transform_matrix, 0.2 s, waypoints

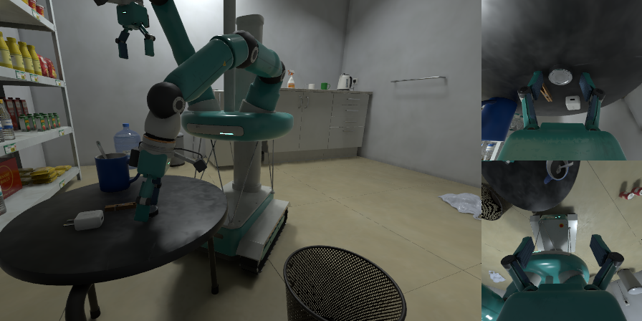R 475 -94 841, 0 0 -100, 0 -100 0, 96. L 674 122 487, 13 -21 -97, 85 53 0, 66. Camera 989 493 709, -88 -41 -25, -42 91 1
right matrix: 1.000 0.001 -0.001 0.475 0.001 -1.000 0.000 -0.094 -0.001 0.000 -1.000 0.841; gripper: 0.096
left matrix: -0.518 0.846 0.127 0.674 0.821 0.533 -0.206 0.122 -0.242 -0.003 -0.970 0.487; gripper: 0.066

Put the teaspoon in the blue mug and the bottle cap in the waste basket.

right matrix: 1.000 0.001 -0.001 0.475 0.001 -1.000 0.000 -0.094 -0.001 0.000 -1.000 0.842
left matrix: -0.517 0.846 0.129 0.674 0.821 0.533 -0.206 0.122 -0.243 -0.001 -0.970 0.487; gripper: 0.026
